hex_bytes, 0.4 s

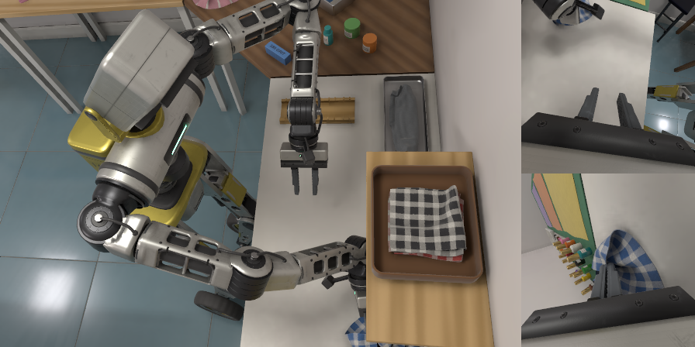R 56 1180 170, 5 62 -78, -4 79 62, 2. L -72 1062 502, -6 83 -55, -99 0 10, 34. Base. Camera 1222, -15 88 46, 98 17 0

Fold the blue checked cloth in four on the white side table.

8C27B36FD7FA824821FF4800800800800800800B0B800800800
